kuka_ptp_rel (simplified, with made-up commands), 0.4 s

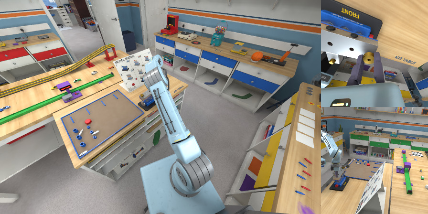R joints -7 60 -35 56 6 86 74, 728 -82 141, 0 0 -100, 85 -52 0, 23. Torso joints 470. Base. Camera 13 156 696, 62 -24 -75, -35 -93 0

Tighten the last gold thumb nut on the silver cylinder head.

PTP_REL {A1 -4.64, A2 2.09, A3 -12.69, A4 3.43, A5 10.15, A6 2.81, A7 42.97}
GRIP(17.3)
